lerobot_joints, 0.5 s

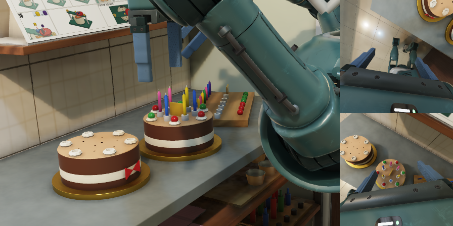R joints 150 67 -112 126 93 -76 29, 429 -249 266, 69 8 -72, 40 -87 28, 110. L joints 155 43 -112 110 141 -100 62, 307 173 287, 0 0 -100, 0 -100 0, 110. Torso joints 280. Base. Camera -16 891 427, 39 -88 -27, -92 -38 -6
{"right_j1.pos": 150.1, "right_j2.pos": 66.8, "right_j3.pos": -112.5, "right_j4.pos": 126.2, "right_j5.pos": 93.3, "right_j6.pos": -76.3, "right_j7.pos": 28.8, "right_grip.pos": 100, "left_j1.pos": 154.8, "left_j2.pos": 42.8, "left_j3.pos": -111.5, "left_j4.pos": 109.6, "left_j5.pos": 140.9, "left_j6.pos": -99.7, "left_j7.pos": 62.0, "left_grip.pos": 100, "t1.pos": 280.4, "forward.pos": 0.0, "left.pos": 0.0, "turn_left.pos": 0.0}

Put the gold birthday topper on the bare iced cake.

{"right_j1.pos": 151.8, "right_j2.pos": 71.7, "right_j3.pos": -111.4, "right_j4.pos": 127.0, "right_j5.pos": 108.1, "right_j6.pos": -90.3, "right_j7.pos": 42.8, "right_grip.pos": 100, "left_j1.pos": 154.8, "left_j2.pos": 42.8, "left_j3.pos": -111.5, "left_j4.pos": 109.6, "left_j5.pos": 140.9, "left_j6.pos": -99.7, "left_j7.pos": 62.1, "left_grip.pos": 100, "t1.pos": 280.4, "forward.pos": -0.1, "left.pos": -0.1, "turn_left.pos": 0.0}
